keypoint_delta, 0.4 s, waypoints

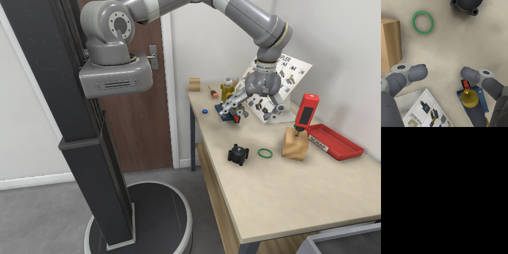R 238 355 612, 0 100 2, -96 0 29, 51, tips 0 -38 160, 30 125 157, 0 36 162, -30 124 157. Base. Camera 1295, -1 54 84, 100 1 0

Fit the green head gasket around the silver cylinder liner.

R530540440474502474516498527t500500500i500500500m500500501r500499500 B500500500
